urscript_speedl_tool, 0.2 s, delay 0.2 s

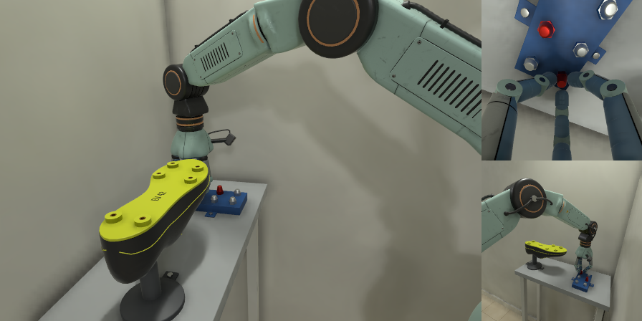R -115 320 681, 0 100 0, -25 0 -97, 17, tips 0 -16 147, 14 8 147, -14 8 147. Base. Camera 368, -1 34 94, 100 3 0

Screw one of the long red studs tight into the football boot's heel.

speedl(in_tool([0.000, 0.000, 0.000, 0.00, 0.00, 0.00]), a=5)
rq_move(255)
set_thumb([0.000, 0.006, 0.000])
set_index([-0.011, -0.003, -0.001])
set_middle([0.011, -0.001, -0.002])
set_base([0.000, 0.000, 0.00])
